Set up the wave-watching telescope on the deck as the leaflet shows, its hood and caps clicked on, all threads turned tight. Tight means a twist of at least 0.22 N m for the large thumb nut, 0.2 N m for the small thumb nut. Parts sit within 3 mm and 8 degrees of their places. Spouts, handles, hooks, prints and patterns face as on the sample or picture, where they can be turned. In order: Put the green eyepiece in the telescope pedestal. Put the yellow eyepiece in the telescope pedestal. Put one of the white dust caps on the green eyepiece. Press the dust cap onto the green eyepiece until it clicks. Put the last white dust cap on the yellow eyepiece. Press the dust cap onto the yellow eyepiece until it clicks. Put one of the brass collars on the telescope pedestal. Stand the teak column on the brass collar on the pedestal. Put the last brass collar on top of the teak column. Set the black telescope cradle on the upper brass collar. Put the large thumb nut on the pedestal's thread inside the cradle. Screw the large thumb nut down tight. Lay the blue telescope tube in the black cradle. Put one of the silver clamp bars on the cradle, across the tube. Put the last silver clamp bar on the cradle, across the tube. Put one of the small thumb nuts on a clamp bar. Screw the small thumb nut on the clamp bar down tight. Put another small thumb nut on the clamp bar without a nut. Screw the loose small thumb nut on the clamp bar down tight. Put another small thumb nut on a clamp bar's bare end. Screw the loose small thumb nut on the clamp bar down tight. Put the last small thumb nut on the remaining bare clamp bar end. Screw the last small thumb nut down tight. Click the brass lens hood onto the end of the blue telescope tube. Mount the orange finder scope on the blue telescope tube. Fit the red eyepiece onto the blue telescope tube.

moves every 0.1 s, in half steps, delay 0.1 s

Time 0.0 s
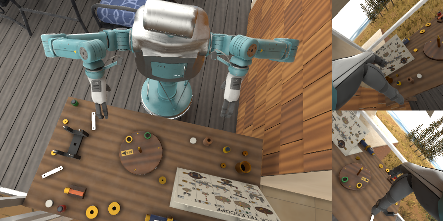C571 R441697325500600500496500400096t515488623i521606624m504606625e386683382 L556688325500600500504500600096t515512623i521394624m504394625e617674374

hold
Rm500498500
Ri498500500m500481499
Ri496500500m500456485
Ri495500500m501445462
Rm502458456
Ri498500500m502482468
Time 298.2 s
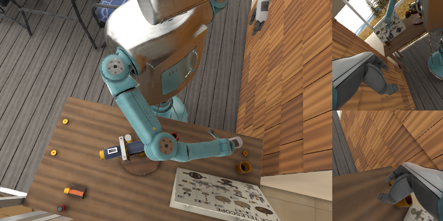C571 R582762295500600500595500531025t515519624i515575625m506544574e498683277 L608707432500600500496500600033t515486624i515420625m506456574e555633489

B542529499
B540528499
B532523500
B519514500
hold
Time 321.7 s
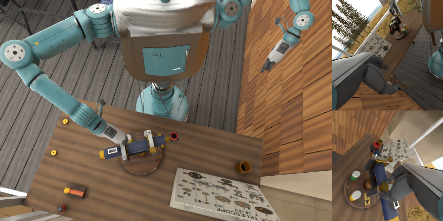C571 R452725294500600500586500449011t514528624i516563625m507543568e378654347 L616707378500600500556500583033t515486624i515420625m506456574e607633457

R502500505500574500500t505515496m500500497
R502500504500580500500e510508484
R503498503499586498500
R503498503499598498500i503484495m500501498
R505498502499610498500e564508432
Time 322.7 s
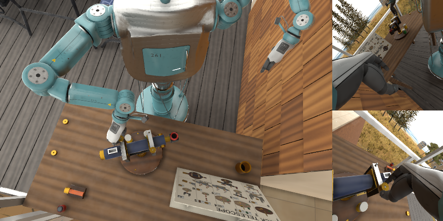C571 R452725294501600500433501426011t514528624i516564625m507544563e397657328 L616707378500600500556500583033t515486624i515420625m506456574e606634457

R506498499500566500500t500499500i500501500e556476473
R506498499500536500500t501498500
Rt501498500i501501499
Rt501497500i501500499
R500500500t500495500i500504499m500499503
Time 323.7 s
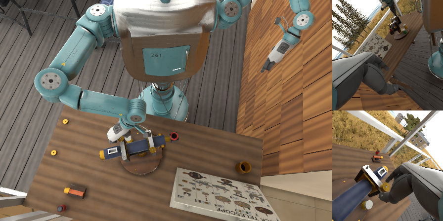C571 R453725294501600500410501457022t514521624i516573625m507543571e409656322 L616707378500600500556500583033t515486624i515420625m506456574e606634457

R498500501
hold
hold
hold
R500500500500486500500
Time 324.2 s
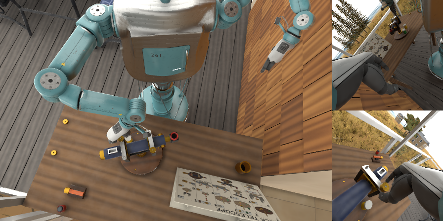C571 R452725294501600500410501457022t514521624i516573625m507544574e408656322 L616707378500600500556500583033t515486624i515420625m506456574e606634457

R500500500498466501500
R500500500498436501500e461484520
R500500500500412500500
R498500501500398500500e423480548
R498500501499396498500
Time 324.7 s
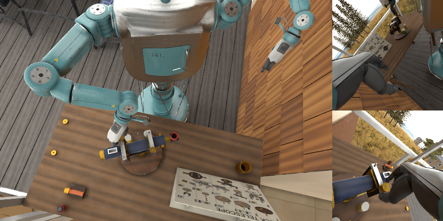C571 R452725294500600500441500419022t514521624i516573625m507544574e401654326 L616707378500600500556500583033t515486624i515420625m506456574e606633457

R500500500499394498500
R500500500500394500500e426492569
R500500500500394500500
R500500500500398500500
R500500500501412497500e473486536 Le501500502
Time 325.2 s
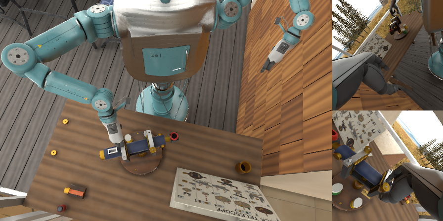C571 R452725295499600501531501405022t514521624i516573625m507544574e382651341 L616707378500600500556500583033t515486624i515420625m506456574e606634457

R499500498501426497500e492468517
R499498498499432498500
R499498498498438501500e504486498
R500498496498442501500e500514496
R499502498500442500500e496538495
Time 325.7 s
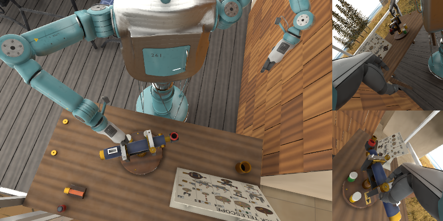C571 R452725294500600500581500442022t514521624i516573625m507544574e379646346 L616707378500600500556500583033t515486624i515420625m506456574e606634457

R500502500502438499500e501552493
R500500500500426500500e510556482
R501498502499412498500
R501500502499400498500
R503500501499396498500t501501500i500499500
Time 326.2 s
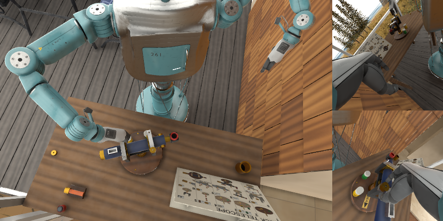C571 R452725294500600500600500503022t514521624i516573625m507544574e381657342 L616707378500600500556500583033t515486624i515420625m506456574e607633457

R502500499500394500500t501507500i500494500
R500500500500396500500t501504501e575506438
R501500502498410501500t501504500i500497500
R500500500498432501500t500499500i499500500
R500500500499480503500t500504500i500497500
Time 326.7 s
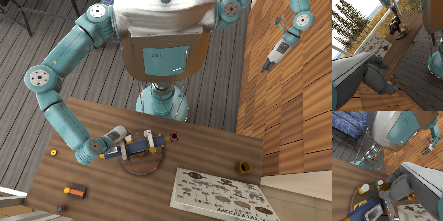C571 R453725294501600500563499578015t515526624i516568625m507544574e397661328 L616707378500600500556500583033t515486624i515420625m506456574e606634457

R500500500501530502500i500497500
R498500501501574502500i500496500e445492538
R498500501500600500500t500499500i500496500
R498500501500614500500t501506499i500496499
R498500501500616500500t502513497i501490497m500500497e426482570
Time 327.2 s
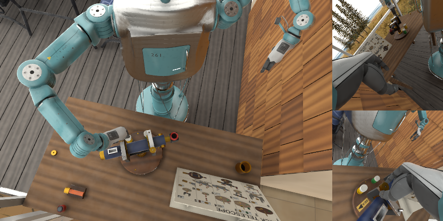C571 R452725294500600500591500541013t514526625i515566626m507544574e391660332 L616707378500600500556500583033t515486624i515420625m506456574e606634457

R499500498500604500500t502519495i502485495
R500500500499590498500t502516495m500500497e461470546
R500500500499582498500t502517495i502484495m500500497
R500498500499574498500m500500497
R500498500500568500500m500500497e491476513
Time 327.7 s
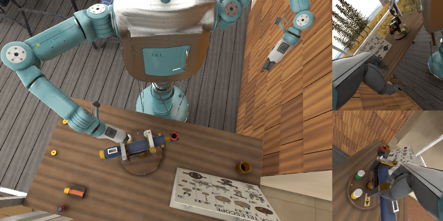C571 R452725294500600500591500459010t515530624i515565625m507544570e378655345 L616707378500600500556500583033t515486624i515420625m506456574e606634457

R500500500500566500500i503484495m500500497
R500500500500570500500
R500500500500578500500m500500497
R500498500500582500500
R502498499499594498500t503516495m500500497e530506460
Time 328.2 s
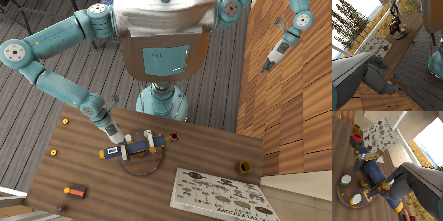C571 R452725294500600501550501413010t514530624i516565625m507544565e378653347 L616707378500600500556500583033t515486624i515420625m506456574e606634457

R501498497500606500500 Le499496498
R499498498500614500500
R499498498500616500500m500501499
R500498500501618502500
R500498500501616502500t503515496i501486496e595518438
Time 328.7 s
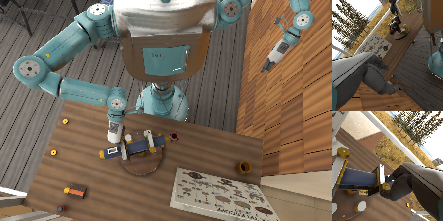C571 R452725294502600500459501409010t514529624i516565625m507544563e391655333 L616707378500600500556500583033t515486624i515420625m506456574e606633457

R502498499502602504500t501507498i500493498
R500498500501580502500t500499500i501500500m500499500e562496468
R500498500501550502500i501501500
R500498500501522502500t501498500i501502500
Rt501498500i500502500
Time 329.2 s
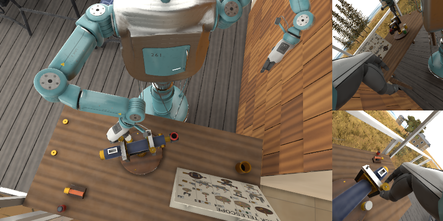C571 R452725294501600500410500457013t513527624i516566625m507544563e408657322 L616707378500600500556500583033t515486624i515420625m506456574e606633457

Rt501497500i500504500
Rt500494500i499505500m500499505
Rt500495500m500498507
Rt501497500m500499507
R501500502500496500500m499500506
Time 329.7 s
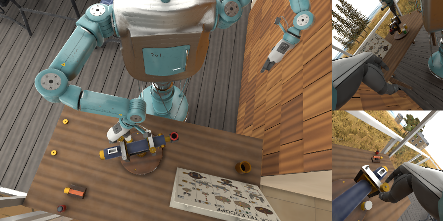C571 R452725294500600500410500457020t514522624i516572625m507543567e408657322 L616707378500600500556500583033t515486624i515420625m506456574e606633457

R501500502500482500500m499501505
R500500500500462500500
R497500499500432500500e453478523
R498502501500408500500m500501501
R498500501499396498500
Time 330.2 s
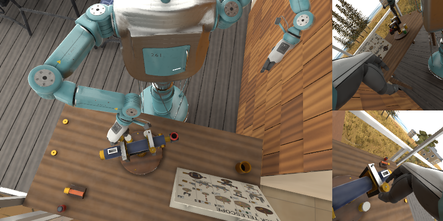C571 R452725294500600500430500428022t515521624i515573625m506543574e404655324 L616707378500600500556500583033t515486624i515420625m506456574e606633457

R500500500499396498500e420490560
R500500500500396500500
R501500502500394500500
R498502501500394500500e437492565
R497500499499400498500
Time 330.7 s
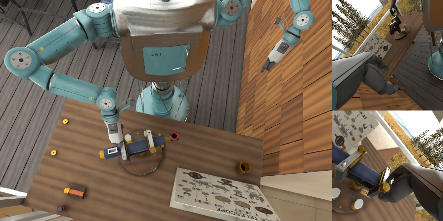C571 R452725295500600500516501401022t515521624i515573625m506543574e384653339 L616707378500600500556500583033t515486624i515420625m506456574e607633457

R499500498501414497500
R502500499501426497500e495470513
R502498499500434500500
R499498498498438501500e506490495
R499500498500440500500e498526496
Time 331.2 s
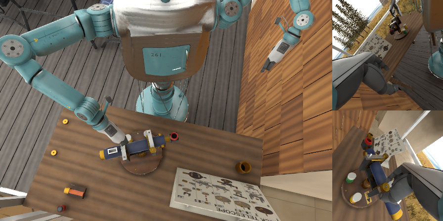C571 R452725294500600500576500435022t515521624i515573625m506543574e379647346 L616707378500600500556500583033t515486624i515420625m506456574e606633457

R500502500500440500500e497542497 Le498500501
R500500500500434500500e502552490
R501500502500420500500
R501500502499408498500
R502498499499400498500
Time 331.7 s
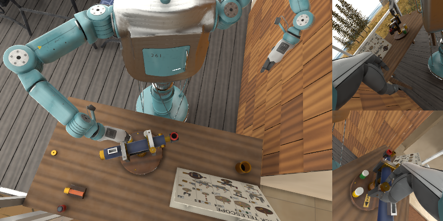C571 R452725294499600500600501491022t515521624i515573625m506543574e380656343 L616707378500600500556500583033t515486624i515420625m506456574e606634457

R502500499499396498500t500504500i500497500
R503500501500394500500t500505500i500491500
R501500502500398500500t500505500i500490500
R500500500501414502500t500504500i500495500e567502454
R500500500499444503500t500504500i500497500
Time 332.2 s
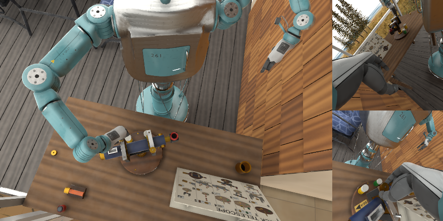C571 R453725294501600500569499572014t515526624i515565626m506543574e395662329 L616707378500600500556500583033t515486624i515420625m506456574e606634457

R498500501499496503500t500503499i500495499
R498502501500544500500t500509498i501488497m500500497
R497502499500584500500t501515495i502483494e438494543
R497502499500606500500t503516495i503483494m500500497
R498500501500616500500t504517495i503483494m500500497
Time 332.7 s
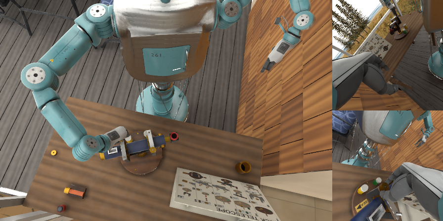C571 R453725294500600500585500553011t514528624i515563625m506544572e394661330 L616707378500600500556500583033t515486624i515420625m506456574e606633457

R496500502500614500500m500500497e430484569
R496500502500600500500m500500497e448472556
R497500503500588500500m500500497
R499500503500580500500
R499500503501574497500t504516496m500500497e484476523
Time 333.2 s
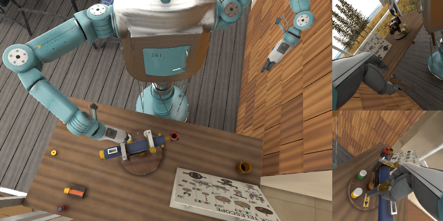C571 R452725294499600500595501468011t514528624i515564625m506544567e379656344 L616707378500600500556500583033t515486624i515420625m506456574e606633457

R500500504501570497500
R501500506500568500500m500500497
R502500505500572500500
R502500504500578500500e509508487
R502500504499584498500m500501499
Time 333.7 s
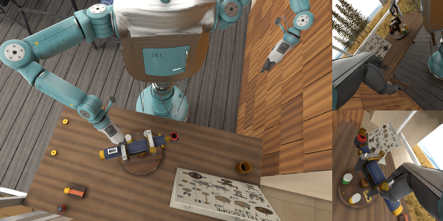C571 R452725294499600501558501418010t514529624i515564625m506544564e377654347 L616707378500600500556500583033t515486624i515420625m506456574e606633457

R503500503499596498500
R503500501499608498500e557510437
R503498501500616500500
R504498500498616501500e589506420
R504500500498616501500
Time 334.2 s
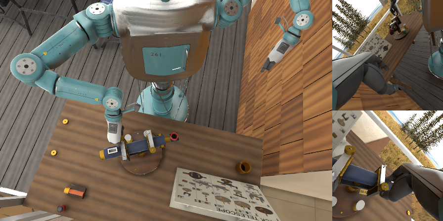C571 R452725294501600501471501404011t514528624i515563625m506545563e387656336 L616707378500600500556500583033t515486624i515420625m506456574e607632457

R504498498498612501500t503512497i502487496
R504498498501596502500t502504499i501496499e577506457
R504498498501572502500t501500500i500501500e559480469
R504498498498542501500t501499500i500501500
Rt501498500i500501500
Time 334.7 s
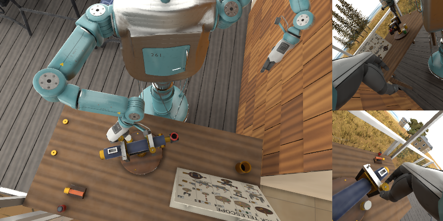C571 R452725294500600501413501451013t513527624i515565625m506545563e407658323 L616707378500600500556500583033t515486624i515420625m506456574e606633457

Rt500498500i500502500
Rt500495500i500506500m500500502
Rt501495500i500506500m500499506
Rm500498507
Rm500499507
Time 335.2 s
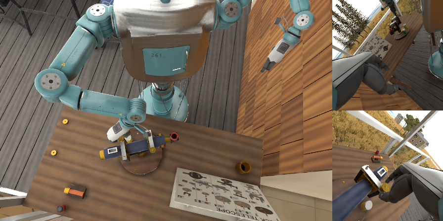C571 R452725294500600500410500457021t515522624i515572625m506544567e408657322 L616707378500600500556500583033t515486624i515420625m506456574e606633457

R500500500500492500500m500500506e496492502
R500502500500478500500e487488506
R500502500500452500500
R500500500500424500500
R498500501500404500500e428480541
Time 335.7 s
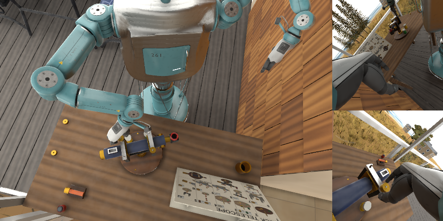C571 R453725294500600500422500437023t515521624i515573625m506543574e406655323 L616707378500600500556500583033t515486624i515420625m506456574e606633457

R498500501500396500500
R500500500500394500500
R500500500500396500500e419494569
R500500500499396498500
R503498501501394497500
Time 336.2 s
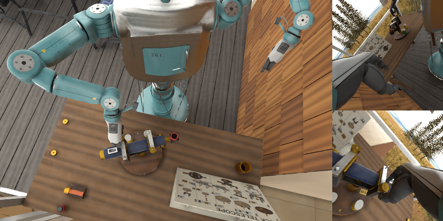C571 R452725294499600500502500400023t515521624i514574625m506543574e387653337 L616707378500600500556500583033t515486624i515420625m506456574e606633457

R510500502501400497500e465486544 Le499500498
R518500505501414497500e489472518 Le497502499
R525500511503424497500e503466503
R528498514503430497500i502501500e513474490
R519500507500436500500e508494490
